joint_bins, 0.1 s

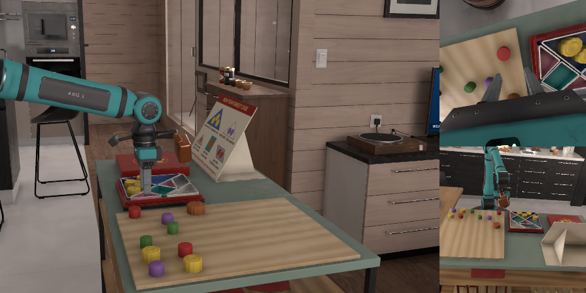R joints -25 0 105 1 75 13, 597 250 92, 0 1 -100, -20 98 1, 48. Camera 666 -1063 512, 10 97 -23, 99 -10 1

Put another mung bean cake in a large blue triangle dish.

138 126 130 128 128 118 111
